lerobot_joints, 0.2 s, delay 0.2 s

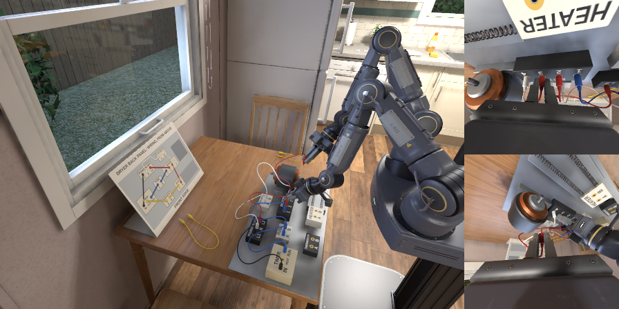R joints 1 35 3 131 -17 -17 -26, 440 -99 180, 50 40 -77, -63 78 0, 10. L joints -49 78 -35 117 -4 -37 28, 478 27 61, 62 -18 -76, 28 96 0, 11. Torso joints 575. Base. Camera 419 899 837, 28 -78 -56, -94 -35 2
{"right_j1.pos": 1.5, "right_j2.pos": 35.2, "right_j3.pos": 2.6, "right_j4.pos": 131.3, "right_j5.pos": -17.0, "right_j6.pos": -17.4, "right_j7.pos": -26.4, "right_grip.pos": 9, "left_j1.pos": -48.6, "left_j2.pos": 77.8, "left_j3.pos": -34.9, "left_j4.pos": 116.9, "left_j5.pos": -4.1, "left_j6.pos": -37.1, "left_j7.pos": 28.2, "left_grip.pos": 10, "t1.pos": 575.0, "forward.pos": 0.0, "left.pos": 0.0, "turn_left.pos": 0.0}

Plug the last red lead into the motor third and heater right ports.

{"right_j1.pos": 1.4, "right_j2.pos": 34.9, "right_j3.pos": 2.6, "right_j4.pos": 131.4, "right_j5.pos": -17.0, "right_j6.pos": -17.3, "right_j7.pos": -26.3, "right_grip.pos": 0, "left_j1.pos": -48.6, "left_j2.pos": 77.1, "left_j3.pos": -34.7, "left_j4.pos": 116.9, "left_j5.pos": -4.6, "left_j6.pos": -35.8, "left_j7.pos": 28.2, "left_grip.pos": 23, "t1.pos": 574.4, "forward.pos": 0.0, "left.pos": -0.1, "turn_left.pos": 0.0}
